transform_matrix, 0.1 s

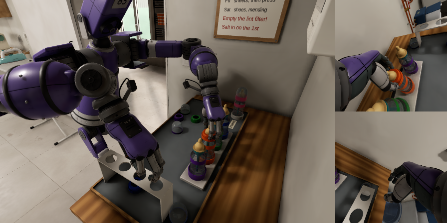R 527 -317 1142, 1 0 -100, 99 -17 0, 42, tips 15 18 124, 24 75 125, 7 75 125, -10 40 66. L 569 4 1048, 1 0 -100, -70 71 0, 44, tips 16 -17 124, 24 -75 125, 6 -77 125, -10 -42 56. Base. Camera 733 -527 1477, -47 71 -53, 84 54 -2
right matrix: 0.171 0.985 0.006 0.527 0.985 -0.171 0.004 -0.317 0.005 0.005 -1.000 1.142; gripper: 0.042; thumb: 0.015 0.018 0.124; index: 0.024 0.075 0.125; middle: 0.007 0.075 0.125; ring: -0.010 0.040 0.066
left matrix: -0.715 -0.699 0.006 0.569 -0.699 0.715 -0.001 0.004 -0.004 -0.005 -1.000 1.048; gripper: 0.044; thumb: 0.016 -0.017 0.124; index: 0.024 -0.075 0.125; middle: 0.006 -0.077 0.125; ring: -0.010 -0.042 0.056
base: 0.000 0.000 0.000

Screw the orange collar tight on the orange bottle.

right matrix: 0.171 0.985 0.005 0.527 0.985 -0.171 0.004 -0.316 0.005 0.004 -1.000 1.142; middle: 0.007 0.076 0.125
left matrix: -0.928 -0.373 -0.003 0.570 -0.373 0.928 -0.001 0.005 0.003 0.000 -1.000 1.044; gripper: 0.029; thumb: 0.017 -0.040 0.119; index: 0.023 -0.064 0.123; middle: 0.006 -0.064 0.122
